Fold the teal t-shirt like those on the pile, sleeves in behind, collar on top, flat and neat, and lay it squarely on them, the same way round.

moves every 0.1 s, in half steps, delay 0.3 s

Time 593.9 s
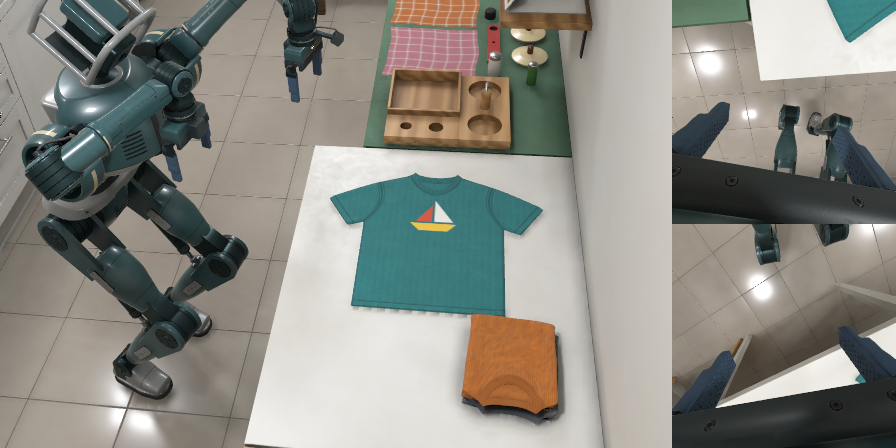C545 R410787589500600501542499591110e359745534 L471788657501600500457500410110e440748724

hold
B503498502
B510494506
B520489512
B530483517
B538478523
B545474527
B551472530
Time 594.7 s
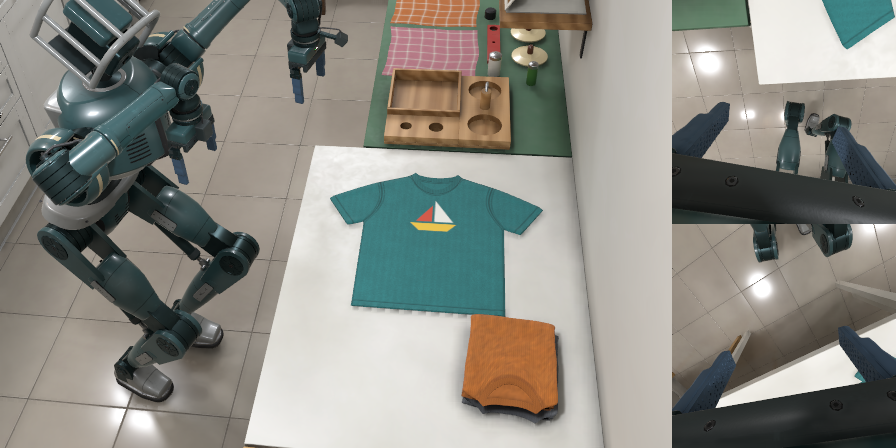C545 R416787585500600501540499592110e364745530 L475788655501600500460500409110e441748722

B555470533
B557468534
B557468534
B556469533
B552471531
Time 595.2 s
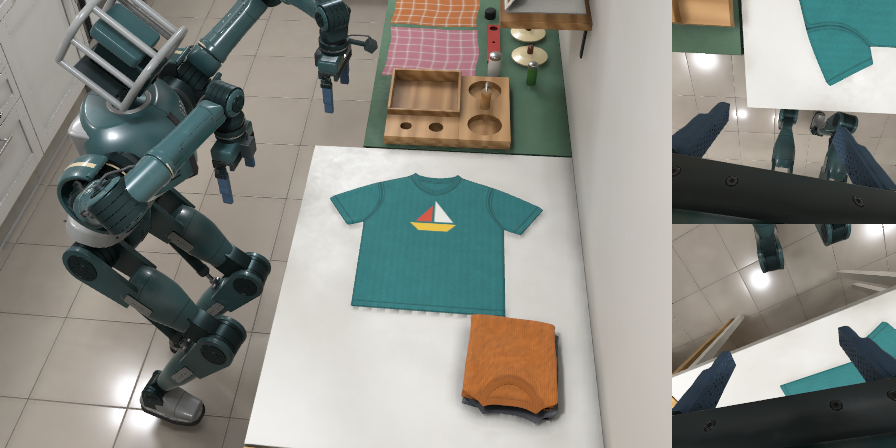C545 R441787568500600501530499596110e394745510 L492788644501600500470500405110e450748708

B547474528
B540478525
B532482520
B524486514
B514492508
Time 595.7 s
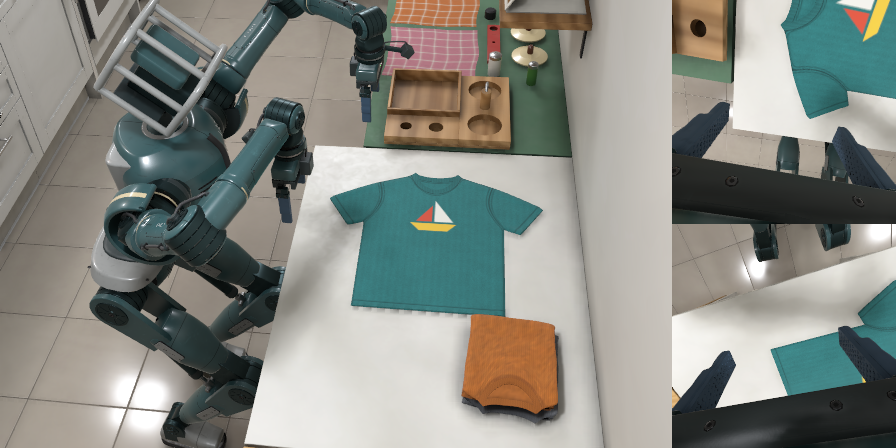C545 R469787554500600501518499598110e430745490 L511788635501600500481500402110e463748693

hold
hold
hold
hold
hold
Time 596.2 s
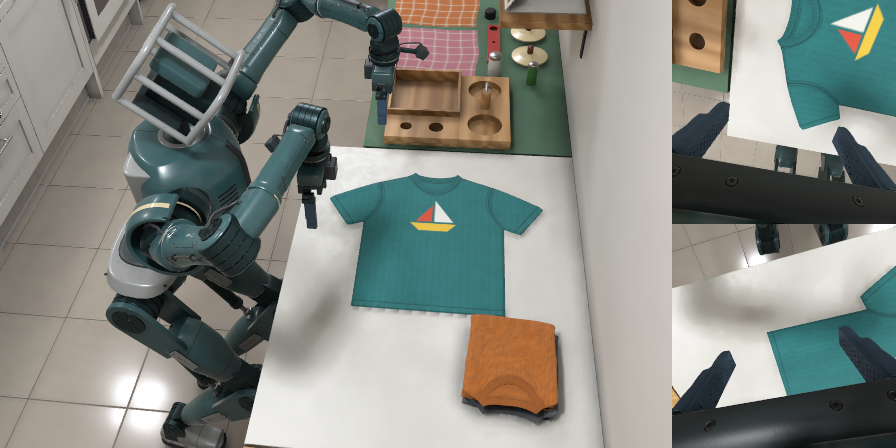C545 R479787551500600501514499599110e445745483 L518788633501600500485500401110e468748688

hold
R516500486499500496500
R536500469499500492500
R549500457499500490500
R554500453499500490500
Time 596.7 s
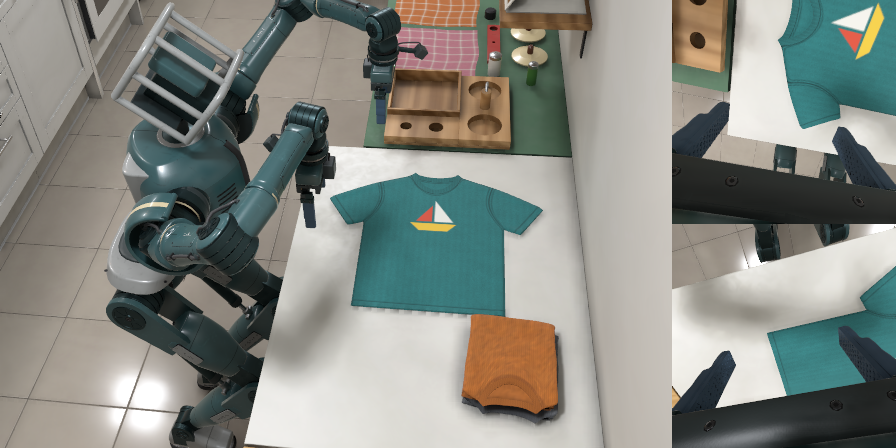C545 R479787550500600501514499599110e445745483 L517788634501600500485500401110e468748689

R562498446498500488500e494514483
R567498441496500486500e492512485
R571498438496500484500e496514486
R573500438498500484500e498516486
R574498436498500484500
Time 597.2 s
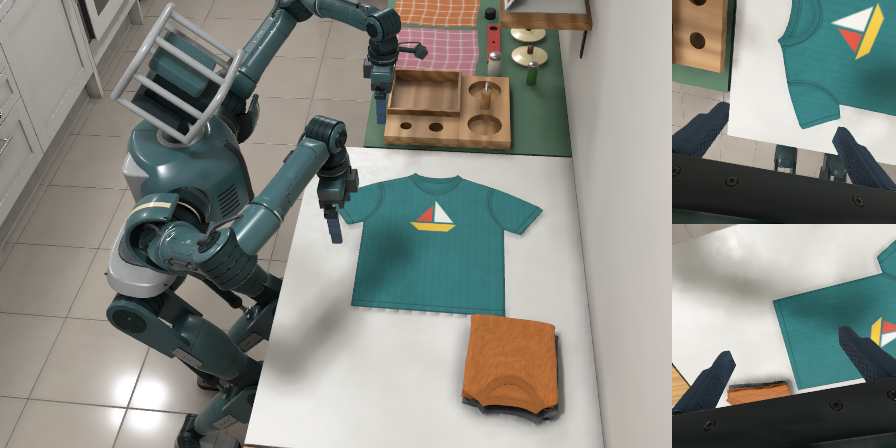C545 R494787537510599499514499599110e444749479 L517788633501600500485500401110e468748689

R574498436496500484500
R573498438496500484500
R569498441498500484500
R563498443498500484500
R558498450496500486500
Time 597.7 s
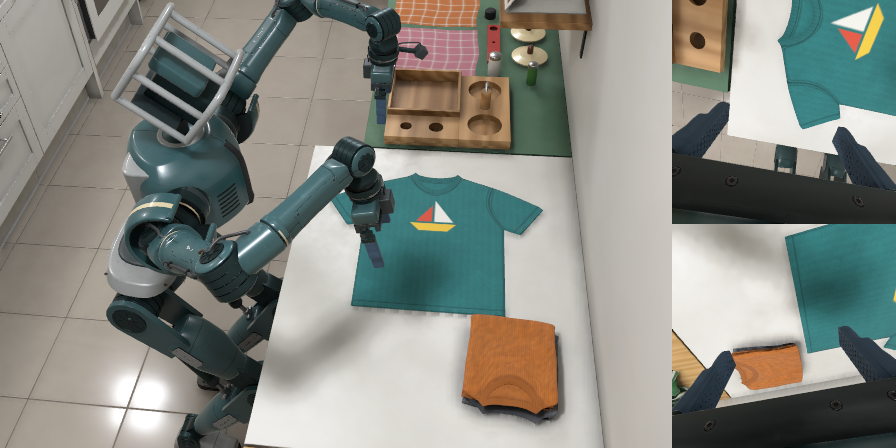C545 R514786520524597497514500599110e444753476 L517788633501600500485500401110e468747689

R551498457496500488500
R542498466499500490500e504500503
R524498481
R507498493
hold
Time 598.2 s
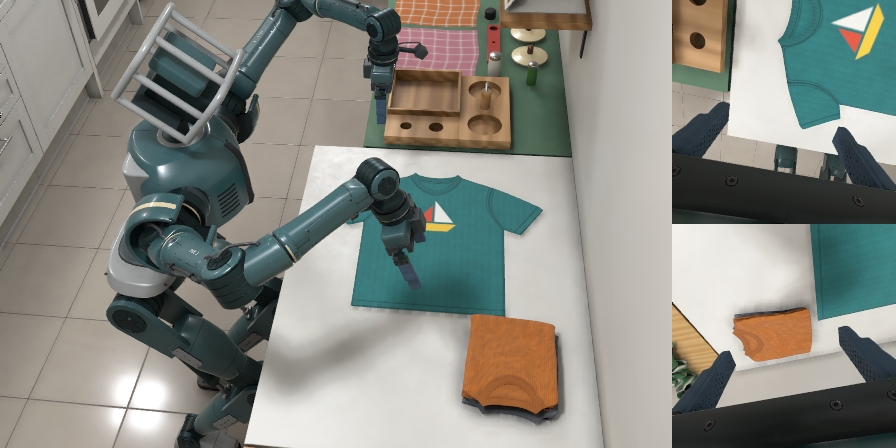C545 R530786507536593495514500599110e446757475 L517788634501600500485500401110e468748689

hold
hold
hold
R500500502
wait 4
R499502506502500500500
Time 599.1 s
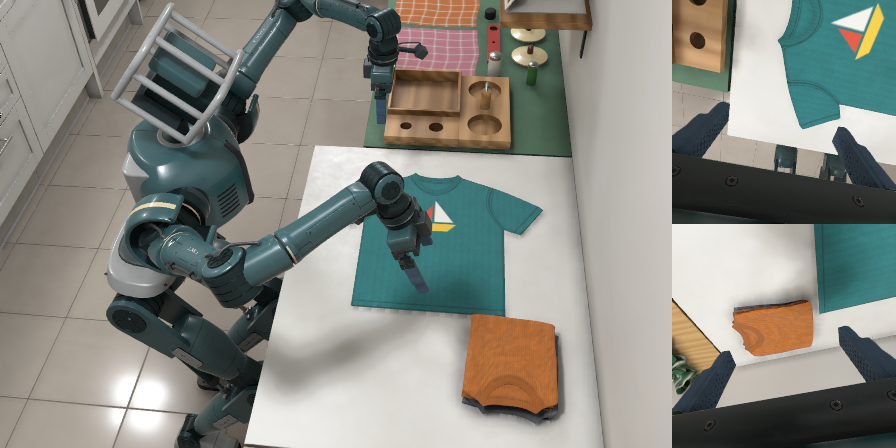C545 R531786505537593495514500599110e446757475 L517788633501600500485500401110e468748689

R498504514506498499500
R499506524510494501500
R498508534516492500500e500502498
R498510545520492501500e496500499
R495510553524492501500e498502496
R492508564530490500500e497506494
R489506570536490501500e495506493
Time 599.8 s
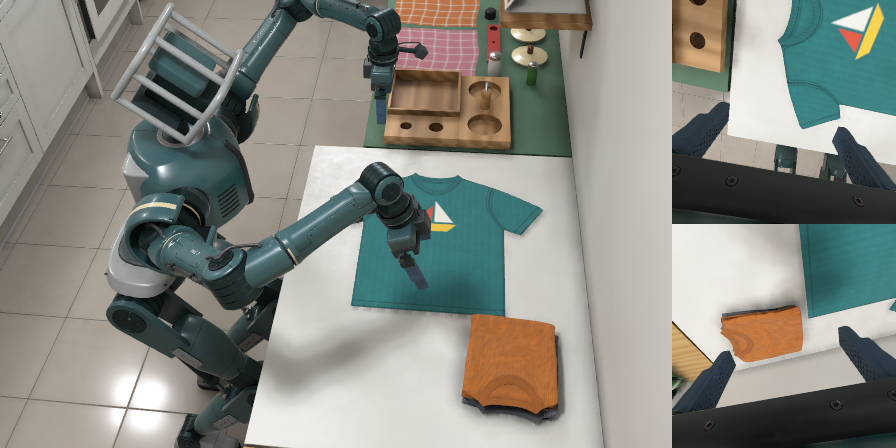C545 R531787510537593503511492599110e446757475 L517788633501600500485500401110e468748689

R486502576541490503500e497506494
R482494583545492504500e499508494
R479486587547494506500e499510494
R479478587551496507500e497510492
R477468588556498509500e495512491
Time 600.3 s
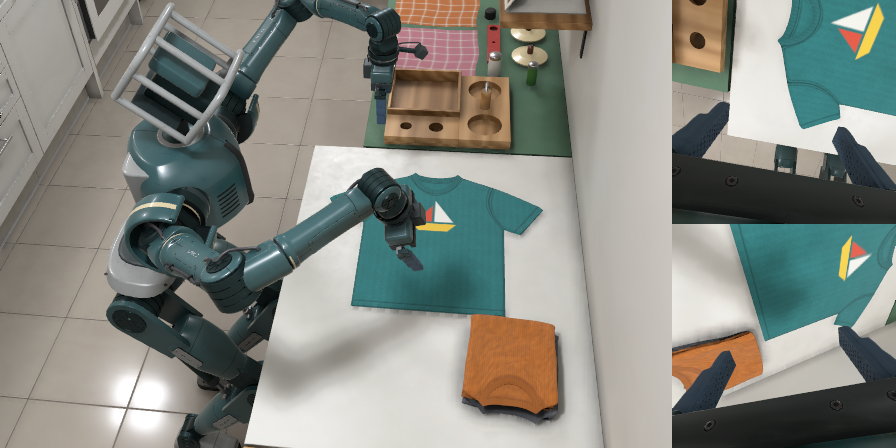C545 R529788528534588534503463593110e445758474 L517788633501600500485500401110e468748689

R478460581560502510500e495512491
R479452575562506514500e493512489
R484444565563510518500e494514489
R491440554564514524500e495514491
R499440540564518528500e495514491
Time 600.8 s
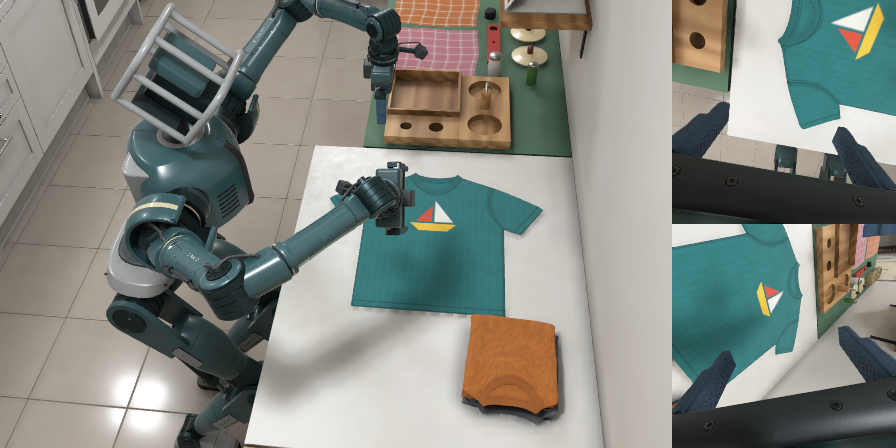C545 R523781551528563573505423564110e444761472 L517788634501600500485500401110e468748689

R507442525565522532500e493514489
R518448512561526536500e495514491
R538454497560534547500e497510494
R566458481566542562500e504506499
R590468466571550578500
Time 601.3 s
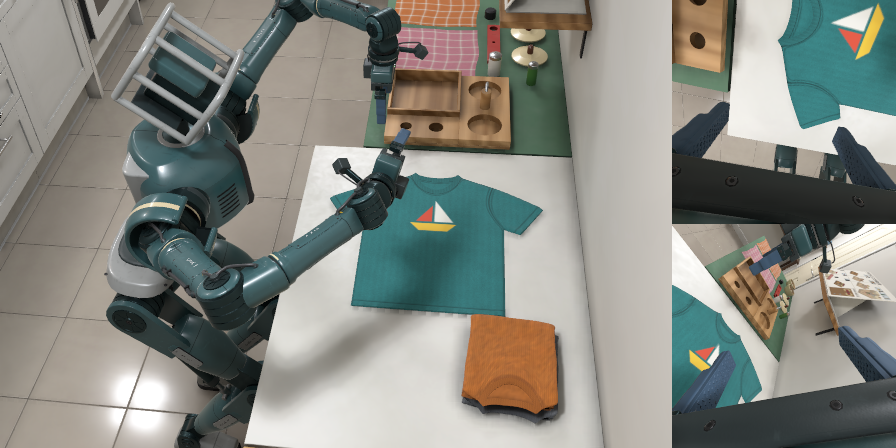C545 R522766564532518593531405508110e443764469 L517788634501600500485500401110e468748689

R601488453574554587500
R598508443574556589500
R587532438574556587500
R570552436572556586500
R553574439570556586500
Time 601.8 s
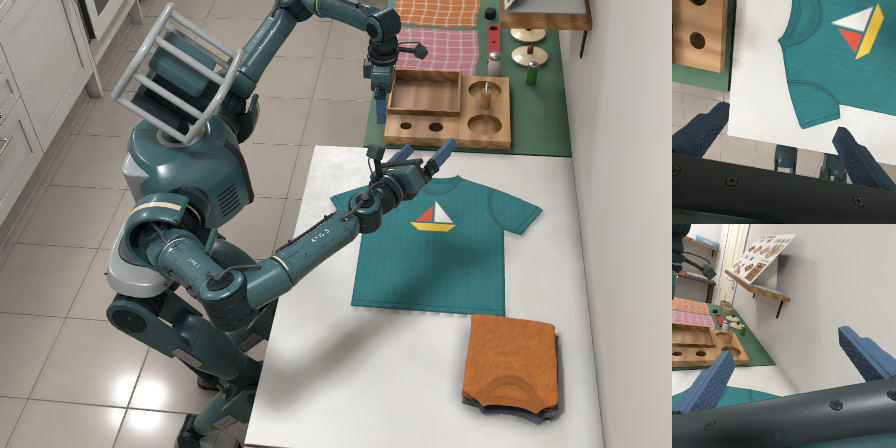C545 R541757558567494574565457438110e444765470 L517788634501600500485500401110e468747689

R531586446565558582500
R508596453559558579500
R487600461552556576500
R470596468546556573500
R455592476539556572500
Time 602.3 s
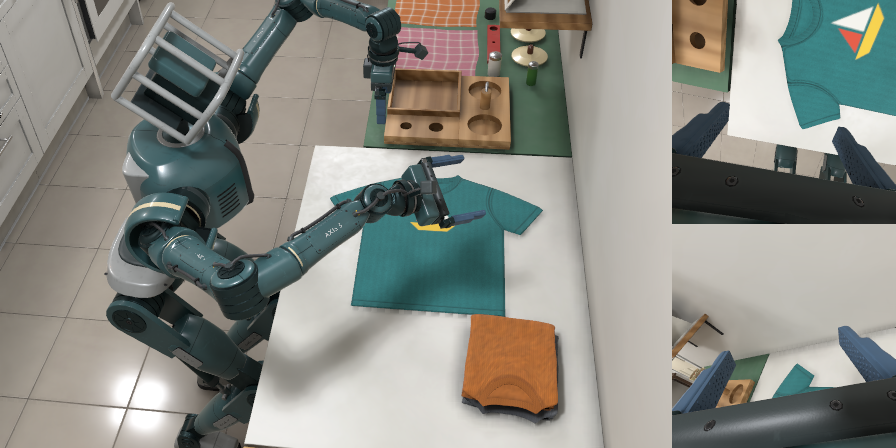C545 R557773541591525535519551416110e449763474 L517788634501600500485500401110e468747689

R441584483533554568500
R432576491528552563500e510488517
R427564495522548558500e510490515
R423550498515544555500
R425538500511538551500
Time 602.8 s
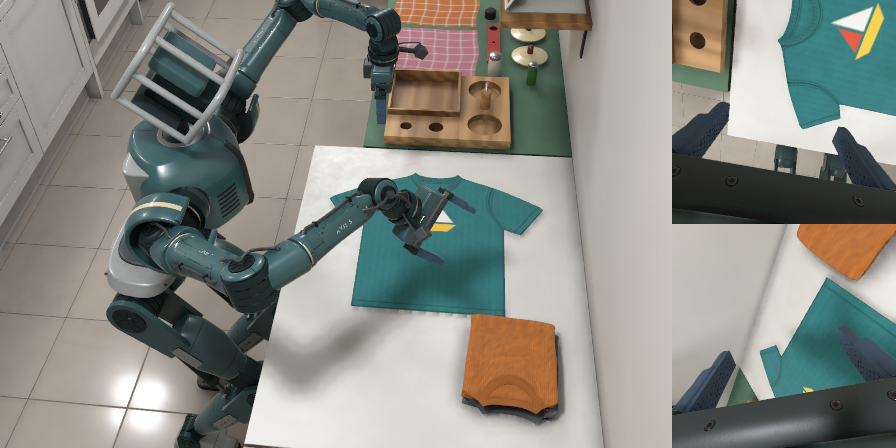C545 R548799534568572511439565455110e453763477 L517788634501600500485500401110e468747689

R430528501508534545500
R434520502503530542500
R440514504501524536500
R450510502500520530500
R460506501499516524500
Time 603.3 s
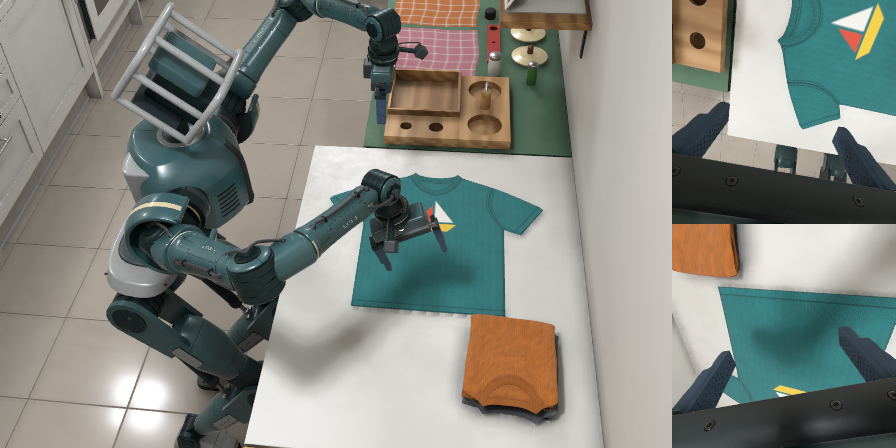C545 R527811533529596503404529494110e455761481 L517788634501600500485500401110e468747689

R468502502500512518500
R478500501500508512500
R488500500499504506500
hold
hold
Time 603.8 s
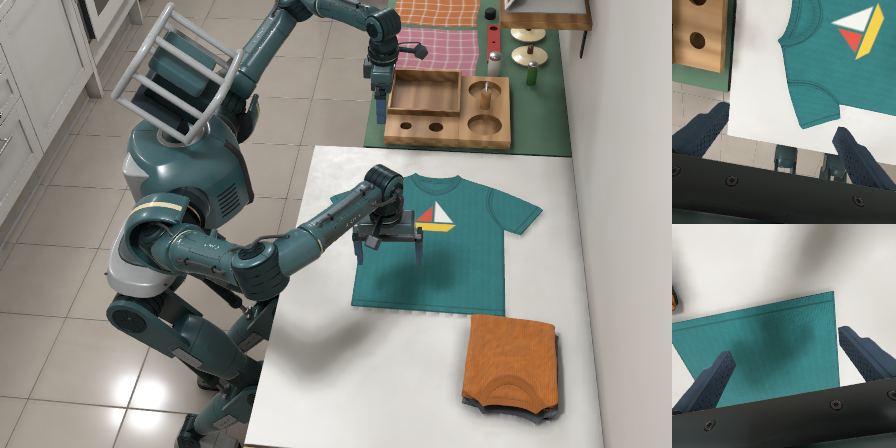C545 R514814534503600500401503512110e457761482 L517788634501600500485500401110e468747689

R500500500500500500500
hold
L500502500
R500504500 L502508500500506500500
R500508500500500500495 L502514500500514500495
R500510500 L504520499500520500500
R500512500500500500493 L504524498500522500491
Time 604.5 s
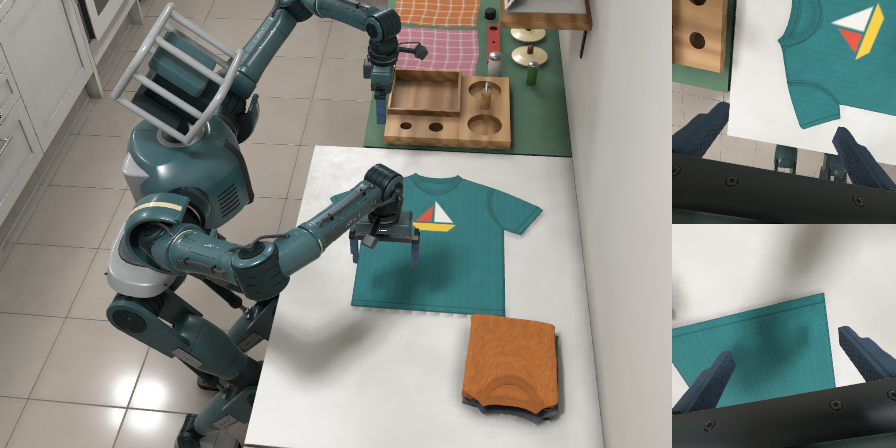C545 R513814534500600500401500514110e457761483 L517789633501600500485500401110e468747689

R500512500 L506526497500522500500
R500512500500500500496 L506526497500524500496
R500514500 L506528497500526500500
R500516500500500500496 L506530497500528500495
R500516500 L506532499500530500500
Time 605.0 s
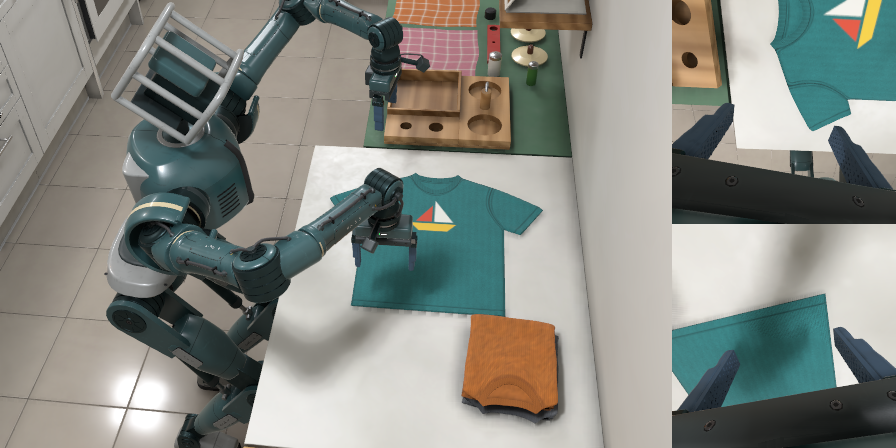C545 R513817534500600500401500514097e457762482 L519795633501600500466500406097e470750689

R500516500500500500495 L506534499500530500495
R500516500 L506534499500532500500e506512501
R500516500500500500495 L506536497500532500496e506512501
R500518500 L506536497500532500500e508514501
R500518500500500500495 L508536497498534500495e510516501
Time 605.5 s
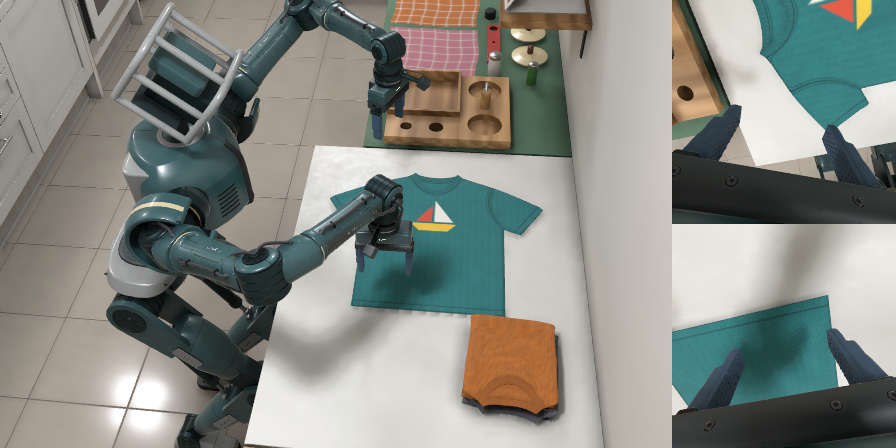C545 R513821534500600500401500514088e458764482 L520803633501600500442500419087e472755690

R500518500 L508536497500534500500
R500518500500500500495 L508538497500534500495
R500518500 L508538499500534500500
R500518500500500500495e500500500 L506536499500534500495
R500518500 L506536497500534500500
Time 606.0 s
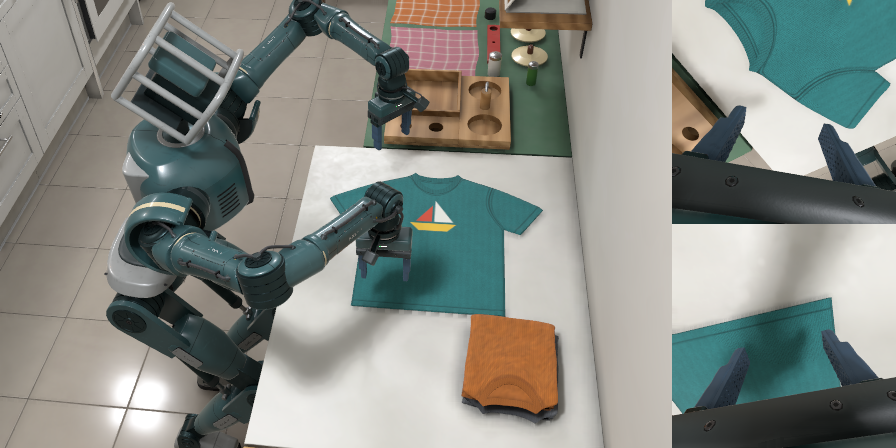C545 R513826534500600500401500514074e458766481 L522813632500600500419500441074e475759690

R500516500500500500496 L506536497500532500495
R500516500 L508536497500530500500
R500516500500500500496 L506534497500530500496
R500516500 L506532499500530500500e506510497
R500516500500500500496 L506530499500530500496e506508497
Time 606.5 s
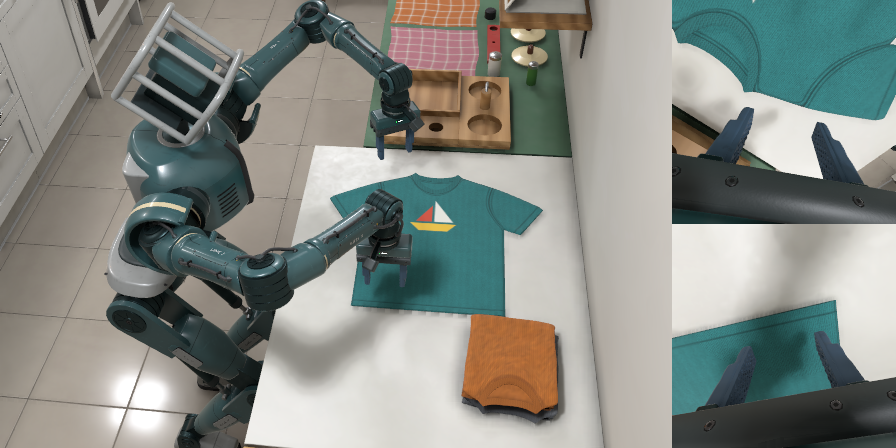C545 R513830534500600500401500514064e459767481 L524823631500600500405500469063e478764690

R500514500 L506528497500526500500e506510497
R500512500500500500497 L506528497498524500497e508514497
R500512500 L506526499500524500500e506512499
R500512500 L504522499500522498500e504508499
R500512500 L504520498500518500500
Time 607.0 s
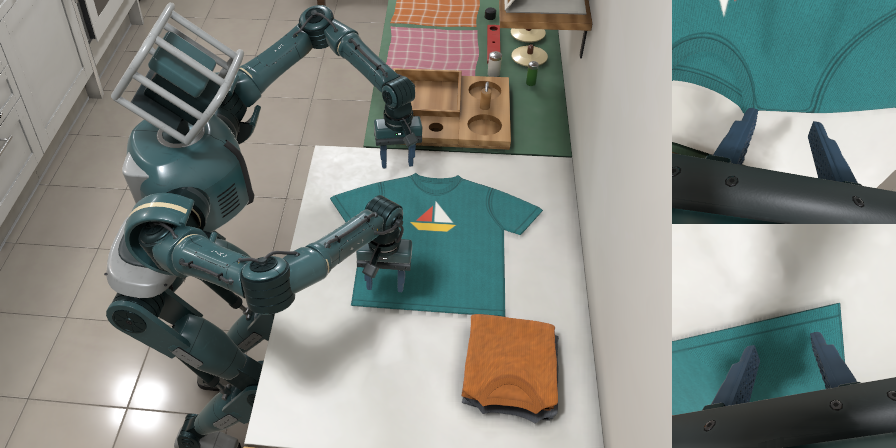C545 R513835534500600500401500514053e459769481 L526832631500600500400500496052e480767689

R500508500 L504518499500516500500
R500504500 L502510500
R500502500500500500497 L500502500500502500497
L500500500500500500497
hold
